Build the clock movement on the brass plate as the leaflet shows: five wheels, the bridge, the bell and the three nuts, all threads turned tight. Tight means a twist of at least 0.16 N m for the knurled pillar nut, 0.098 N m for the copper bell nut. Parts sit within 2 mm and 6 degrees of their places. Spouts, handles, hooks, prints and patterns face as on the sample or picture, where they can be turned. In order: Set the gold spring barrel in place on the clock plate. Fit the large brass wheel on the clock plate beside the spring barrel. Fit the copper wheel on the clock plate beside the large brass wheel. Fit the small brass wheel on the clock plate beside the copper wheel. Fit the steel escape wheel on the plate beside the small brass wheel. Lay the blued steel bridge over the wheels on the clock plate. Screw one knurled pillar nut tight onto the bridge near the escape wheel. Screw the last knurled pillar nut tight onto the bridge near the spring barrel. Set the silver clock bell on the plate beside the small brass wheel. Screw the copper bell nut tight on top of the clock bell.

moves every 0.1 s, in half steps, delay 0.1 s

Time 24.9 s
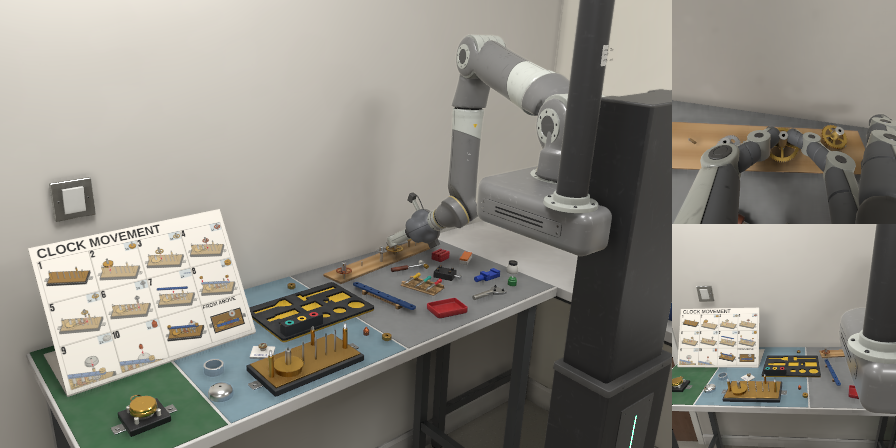C520 R546670692446557562574497567006t500483675i530612667m500513678r470616663e589532648

Ri500494504r500492505
R500496500i500496502r500492505
R500484500i500498501r500492505
R499466499i500498501r500492505
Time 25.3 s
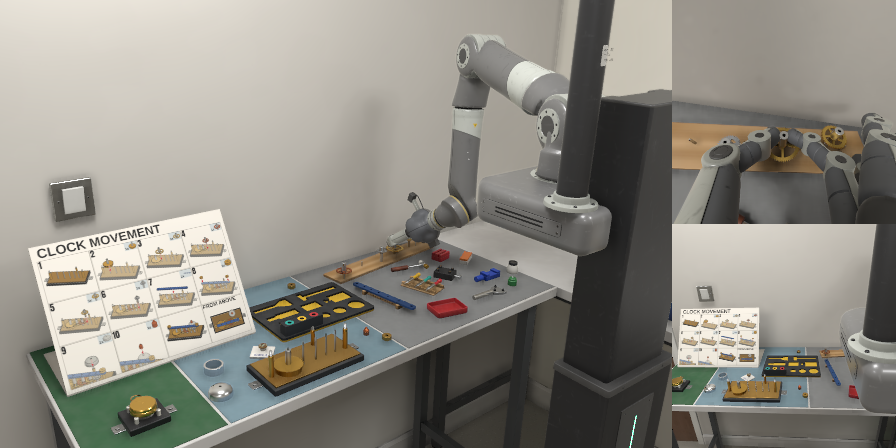C520 R546670692446557562574497567006t500483676i530606671m500513678r470607670e589532648

R499446490500498497500i500495503r500492504
R498436477499494499500r500492504
R495446447500484500500
R490466419500474500500
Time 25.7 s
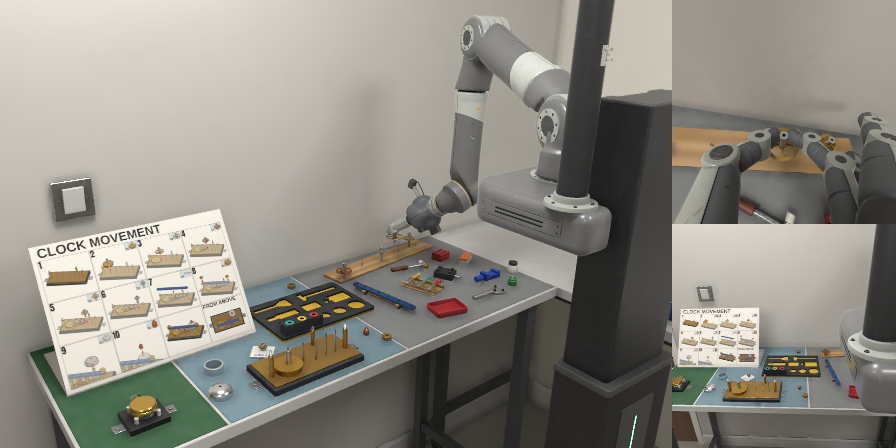C520 R545658689444557560572497570006t500483676i530603673m500513678r470598675e591521644

R488476405500470500500i500498501r500497501e503478489
R488480399500470500500e499482490
R487480398499468501500e500484492
R485482399499468501500e497486491
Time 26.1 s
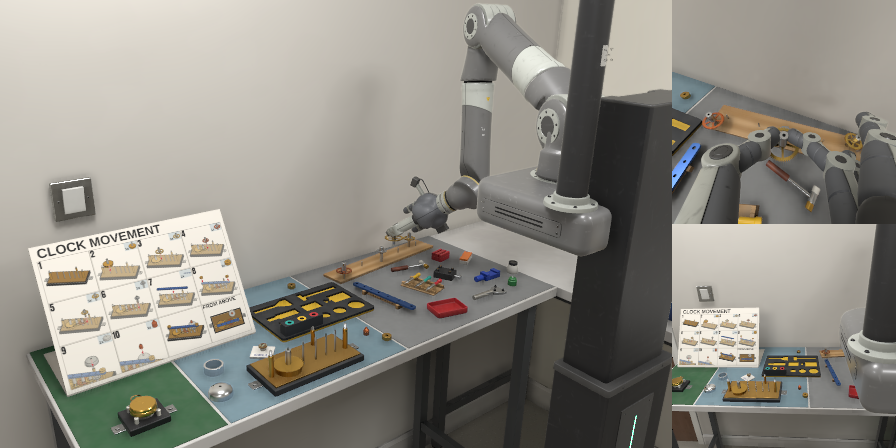C520 R543653667433558547555496583006t500483676i530601674m500513678r470594676e592514642

R482484405500472500500e490492490
R475488409500474500500e483496491
R469494411499472501500e479500492
R465496415499468501500e473502489
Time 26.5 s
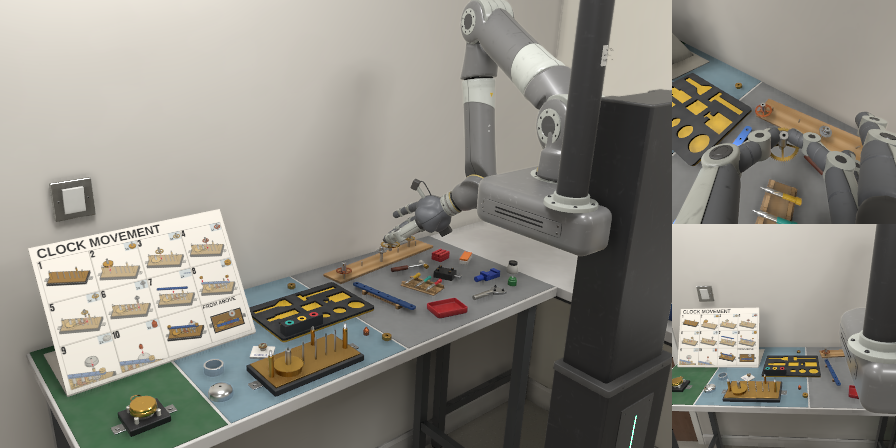C520 R538649646425558532536496593006t500483676i530601674m500513678r470594676e589512639

R461498414499466501500e465502486
R456500409500466500500
R454500406500466500500
R452498408500468500500
